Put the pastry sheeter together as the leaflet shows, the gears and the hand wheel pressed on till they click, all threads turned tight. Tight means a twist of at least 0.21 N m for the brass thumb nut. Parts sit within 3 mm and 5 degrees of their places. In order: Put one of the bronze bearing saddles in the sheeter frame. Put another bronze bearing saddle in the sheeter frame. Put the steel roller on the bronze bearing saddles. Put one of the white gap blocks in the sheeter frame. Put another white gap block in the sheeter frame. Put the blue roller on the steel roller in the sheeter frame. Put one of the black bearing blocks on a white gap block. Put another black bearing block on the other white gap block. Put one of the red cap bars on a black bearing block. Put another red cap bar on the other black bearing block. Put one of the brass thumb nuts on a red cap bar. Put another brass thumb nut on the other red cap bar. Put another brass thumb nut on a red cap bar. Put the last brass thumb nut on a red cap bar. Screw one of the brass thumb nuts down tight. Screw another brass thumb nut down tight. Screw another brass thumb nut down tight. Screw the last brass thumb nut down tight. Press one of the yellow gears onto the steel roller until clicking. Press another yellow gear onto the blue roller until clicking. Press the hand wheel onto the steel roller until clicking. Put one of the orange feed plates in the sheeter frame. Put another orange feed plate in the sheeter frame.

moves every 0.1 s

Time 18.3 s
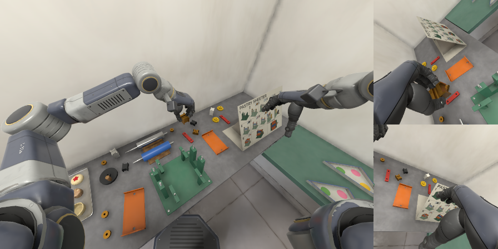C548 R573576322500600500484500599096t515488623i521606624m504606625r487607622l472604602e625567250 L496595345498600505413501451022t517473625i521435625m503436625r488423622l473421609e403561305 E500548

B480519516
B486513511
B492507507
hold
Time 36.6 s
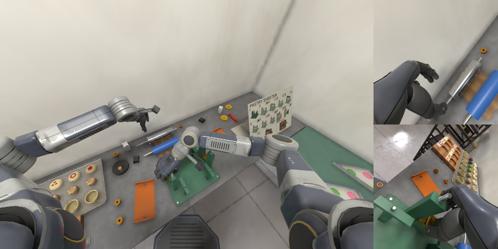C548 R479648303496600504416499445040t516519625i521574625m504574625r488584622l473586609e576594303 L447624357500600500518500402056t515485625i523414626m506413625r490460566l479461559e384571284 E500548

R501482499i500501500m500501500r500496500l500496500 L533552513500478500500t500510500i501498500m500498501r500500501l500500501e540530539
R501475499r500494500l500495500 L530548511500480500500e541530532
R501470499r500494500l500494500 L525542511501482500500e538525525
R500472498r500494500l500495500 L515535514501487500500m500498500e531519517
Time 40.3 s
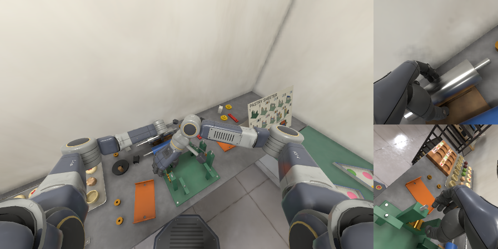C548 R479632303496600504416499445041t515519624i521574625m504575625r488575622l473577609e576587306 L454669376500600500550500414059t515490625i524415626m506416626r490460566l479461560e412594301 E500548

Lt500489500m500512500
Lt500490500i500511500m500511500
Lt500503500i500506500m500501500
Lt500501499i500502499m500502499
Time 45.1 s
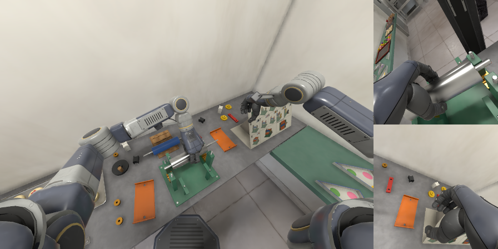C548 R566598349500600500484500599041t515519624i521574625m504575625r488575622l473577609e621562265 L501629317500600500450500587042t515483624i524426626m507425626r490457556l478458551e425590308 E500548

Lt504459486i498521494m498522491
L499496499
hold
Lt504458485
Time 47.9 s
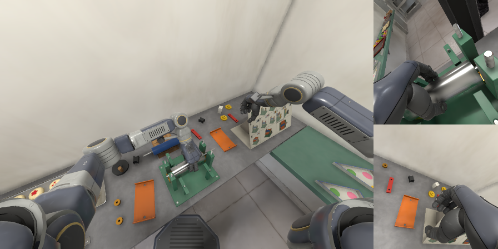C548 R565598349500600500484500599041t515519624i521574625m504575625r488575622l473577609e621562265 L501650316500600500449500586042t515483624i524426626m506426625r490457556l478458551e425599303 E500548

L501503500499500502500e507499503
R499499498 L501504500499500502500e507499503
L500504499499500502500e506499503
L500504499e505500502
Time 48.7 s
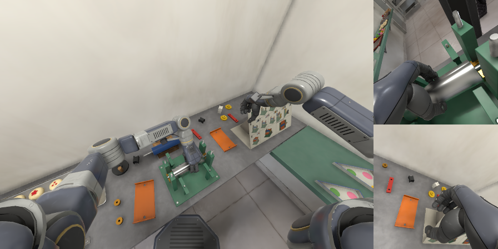C548 R565598349500600500484500599041t515519624i521574625m504575625r488575622l473577609e621562265 L502654317497600498449500586042t515483624i524426626m506426625r490457556l478458551e428599304 E500548

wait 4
L499498498
hold
hold
L499500499t502479496i499510498m499511497
Lt499500500i500501500m500501500
Lt500502500i500499500m500499500
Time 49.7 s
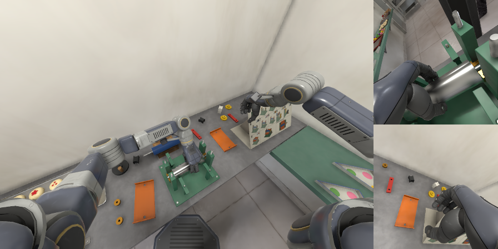C548 R565598349500600500484500599041t515519624i521574625m504575625r488575622l473577609e621562265 L502654317497600498449500586045t515485625i524425626m506425626r490457556l478458551e428599304 E500548

Lt500502500i500497500m500497500
Lt500502500i500496500m500496500
Lt500506500i500492500m500492500r500501502l500501501
Lt500507500i500492500m500492500r500502505l501503503
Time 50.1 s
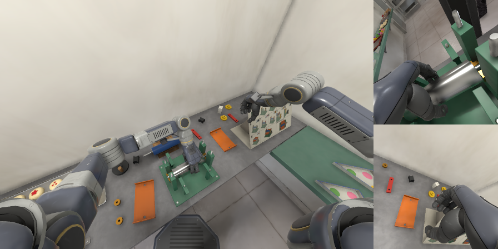C548 R565598349500600500484500599041t515519624i521574625m504575625r488575622l473577609e621562265 L502654317497600498449500586055t515490625i524419626m506419626r490457557l478459551e428599304 E500548

Lt500504500i500495500r500501504l500501504
Lt500501500m500498500r500503504l500501503
Lt500499500r500502504l500499504
Ll501501504
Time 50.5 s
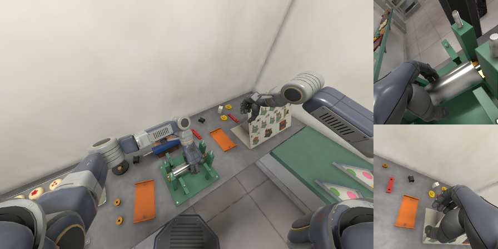C548 R565598349500600500484500599041t515519624i521574625m504575625r488575622l473577609e621562265 L502654317497600498449500586061t515492625i524416626m506415626r490460563l478460556e428599304 E500548

Lt500499500l501501504
Lr500500502
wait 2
Lr500499501
L499494499
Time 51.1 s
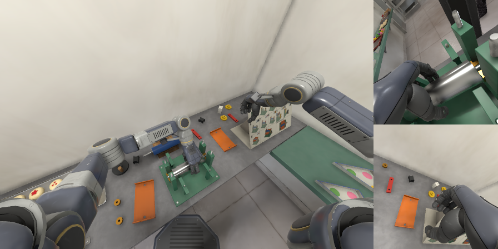C548 R565598349500600500484500599041t515519624i521574625m504575625r488575622l473577609e621562265 L502654317497600498449500586060t515491625i524416626m506415626r490460565l479461559e428599304 E500548

L499484499
L495472500500499500500
L490463502501496500500e486486504
L477465507503489500500e472488497
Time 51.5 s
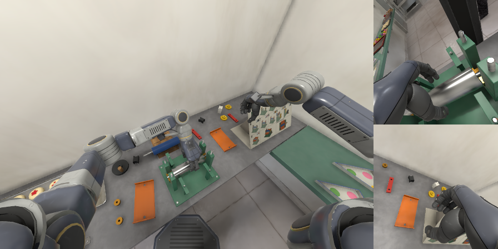C548 R565598349500600500484500599041t515519624i521574625m504575625r488575622l473577609e621562265 L500646317497600498448500586060t515491625i524416626m506415626r490460566l479461559e424596305 E500548

L459475513506481499500e455496483
L446487518508475498500e447504469
L440498520508472498500e449509459
L439503520508471498500e455510454
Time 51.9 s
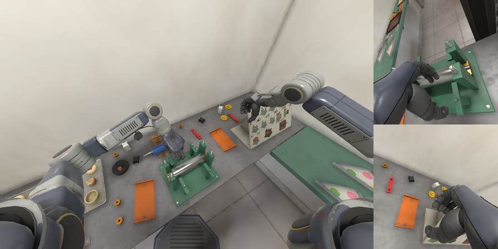C548 R565598349500600500484500599041t515519624i521574625m504575625r488575622l473577609e621562265 L482637324498600507425494566060t515491625i524416626m506415626r490460566l479461559e403597293 E500548

L440505520509471499500e463511453
L441505521509471499500e471511453
L441505521509471499500e478510454
L440504521509471499500e485510457
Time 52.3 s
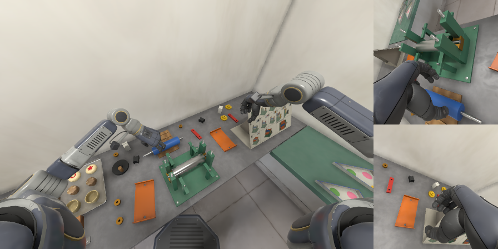C548 R565598349500600500484500599041t515519624i521574625m504575625r488575622l473577609e621562265 L453639336494598520403490520060t515491625i524416626m506415626r490460566l479461559e390602272 E500548

L440504521509471499500e491511461
L440505521509471499500e496511465
L441505521509472499500e499510470
L443505521509472499500e502510476
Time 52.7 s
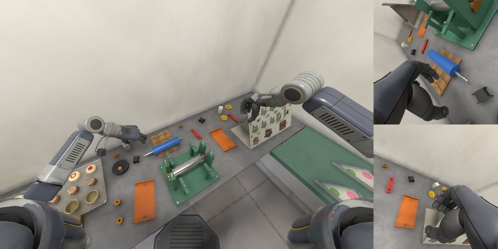C548 R566598349500600500484500599041t515519624i521574625m504575625r488575622l473577609e621562265 L427641346486595529403493475060t515491625i524416626m506415626r490460566l479461559e387606257 E500548

L444505520509472499500e504510481
L453511517508477499500e507511487
L466521512506483500500e509512491
L480527507504490500500
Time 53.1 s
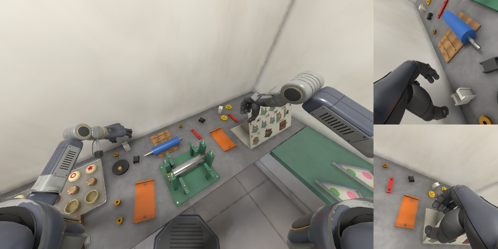C548 R565598349500600500484500599041t515519624i521574625m504575625r488575622l473577609e621562266 L406647354476592532418499443060t515491625i524416626m506415626r490460566l479461559e390611250 E500548

L492526503502496500500
L498518500
L501507499
L501501499
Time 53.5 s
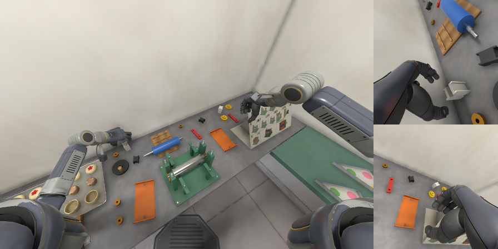C548 R565598349500600500484500599041t515519624i521574625m504575625r488575622l473577609e621562265 L403655355475591533420500440060t515491625i524416626m506415626r490460566l479461559e393614249 E500548

L501499499500500500500
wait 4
L501499499
hold
hold
hold
Lt500496500i500504500m500505500
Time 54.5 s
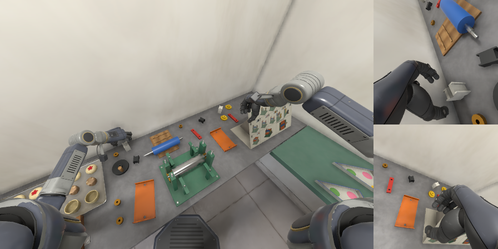C548 R565598349500600500484500599041t515519624i521574625m504575625r488575622l473577609e621562266 L404655355475591532420500440060t515491625i524416626m506415626r490460566l479461559e393614249 E500548

hold
Lt500496500i500505500m500505500
Lt500496500i500505500m500505500
Lt500496500
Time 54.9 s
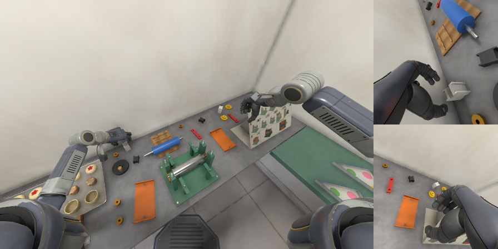C548 R565598349500600500484500599041t515519624i521574625m504575625r488575622l473577609e621562266 L404655355475591532420500440049t515486625i524422626m506422626r490460566l479461559e393614249 E500548

Lt500496500
Lt500495499i500504499m500503499
Lt501485498i499508499m500507498r500500498l500499498
L501503499t500499500i500499500m500499500r500500501l500500501
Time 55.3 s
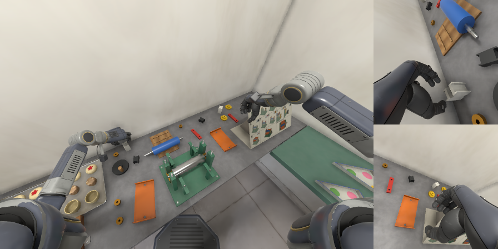C548 R565598349500600500484500599041t515519624i521574625m504575625r488575622l473577609e621562266 L404655355475591532420500440038t515480624i524427625m506426625r490460566l479461559e393614249 E500548

L501510500i500497500r500500501l500500501
L501517500t499507501m500496501r500500501
L500520500500499500500
L500519499
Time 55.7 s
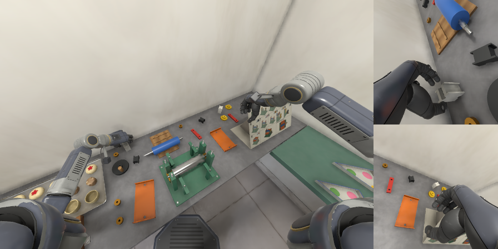C548 R565598349500600500484500599041t515519624i521574625m504575625r488575622l473577609e621562265 L404663356475591532420500439043t515482625i524424625m506424625r490460566l478461560e395616249 E500548

L500515499
L500510499
hold
hold
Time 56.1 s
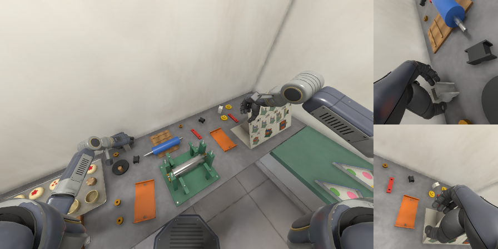C548 R565598349500600500484500599041t515519624i521574625m504575625r488575622l473577609e621562265 L404666356475591532420500439043t515482625i524424625m506424625r490460566l478461560e397618249 E500548

hold
Lt500490500i500508500m500509500
Lt500486500i500511500m500512500
Lt500487500i500511501m500512500
Lt500495500i500511501m500506500
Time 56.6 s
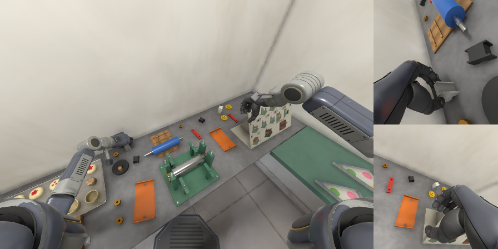C548 R565598349500600500484500599041t515519624i521574625m504575625r488575622l473577609e621562266 L404666356475591532421500439024t515473625i524433626m506433626r490460566l478461560e397618249 E500548

Lt500495498i500501499m500503498l500500499
Lt502483494i499505497m500507496r500500498l501500498
Lt503472490i498508496m499511495r500500497l501500497
Lt503471489i498512496m499513495r500500497
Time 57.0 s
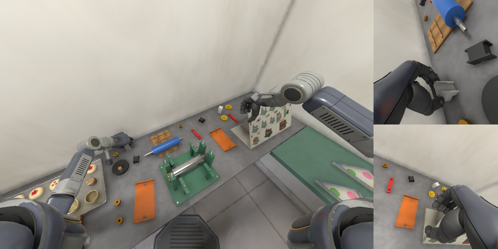C548 R565598349500600500484500599041t515519624i521574625m504575625r488575622l473577609e621562265 L404666356475591532421500439022t515471624i524433625m506433625r490460564l479461558e397618249 E500548

L501493499i498513496m499514494r500500497l501500497
L503483498r500500497e494494500
L510477497t502474490m500515494r500500497l501500498
L521476495500501500500r500500497l500500498
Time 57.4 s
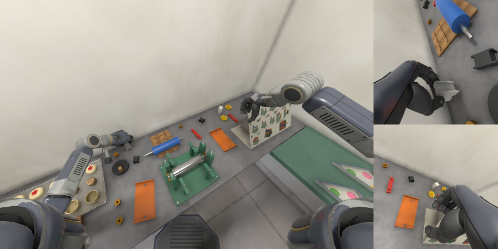C548 R566598349500600500484500599041t515519624i521574625m504575625r488575622l473577609e621562265 L407659355475591532420500439022t515470624i523433625m507434625r490460561l480461555e395617248 E500548

L533476492
L542476490500501500500r500499497l500500498
L549474489500502499500
L554471488500502499500e503502507
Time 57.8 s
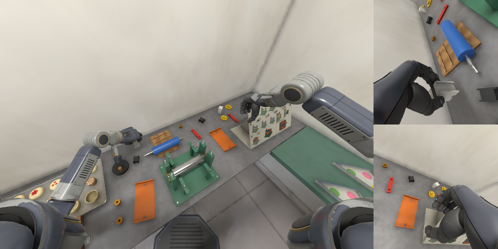C548 R565598349500600500484500599041t515519624i521574625m504575625r488575622l473577609e621562266 L426648351476591533419500441022t515471624i524433625m507434625r490459558l479461553e397618248 E500548

L556470487500502500500r499499498l500499499e502501513
L557470487500502500500e504500520
L558470487500502500500e505499527
L557470487e506497534
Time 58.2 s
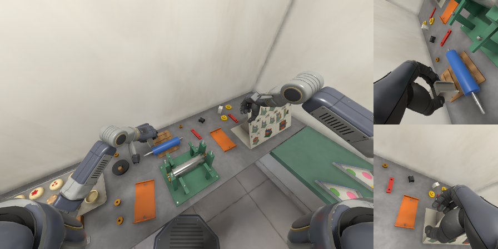C548 R565598349500600500484500599041t515519624i521574625m504575625r488575622l473577609e621562266 L451635345477591534417500444022t515471624i524433625m507434625r490459557l478460552e399618256 E500548

L556470487500501500500r500498499l500499499e508494540
L556469487500502499500e512490546
L557469487500502499500e517487551
L557470486500502500500e524483555
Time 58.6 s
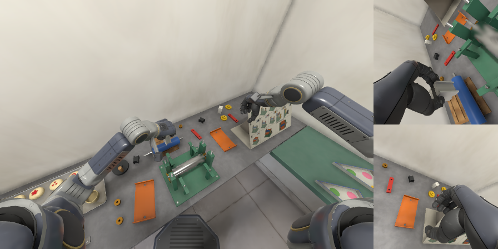C548 R565598349500600500484500599041t515519624i521574625m504575625r488575622l473577609e621562265 L476622340478591534416500446022t515471624i524433625m507434625r490457556l478459551e404614276 E500548

L557470486500502500500e531479556
L558470487e538475554
L558470487500502499500e545473549
L557470486e550472542
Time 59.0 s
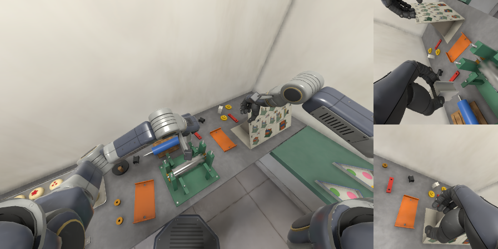C548 R565598349500600500484500599041t515519624i521574625m504575625r488575622l473577609e621562265 L501609334479591534415500448022t515471624i524433625m507434625r490457556l478459551e421603299 E500548

L556478485500502500500e551476532
L556493486501503500500e550484519
L544512489e534497506
L525529493
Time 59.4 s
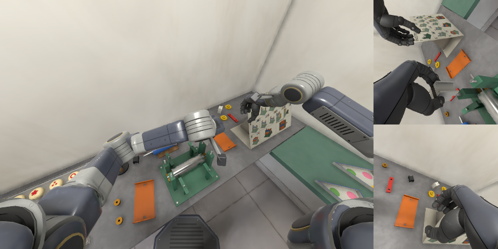C548 R565598349500600500484500599041t515519624i521574625m504575625r488575622l473577609e620562265 L522609329479591536414500450022t515471624i524433625m507434625r490457556l478459551e440596308 E500548

L508535497
L500531498
L498520499
L499508499
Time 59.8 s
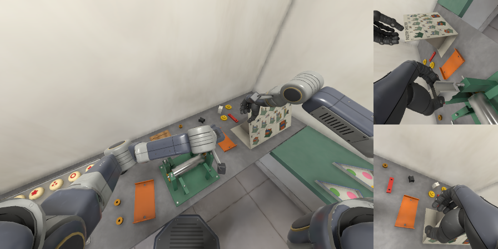C548 R565598349500600500483500599041t515519624i521574625m504575625r488575622l473577609e621562265 L524621329480591536413500450022t515471624i524433625m507434625r490457556l478459551e440603304 E500548

hold
hold
hold
hold
hold
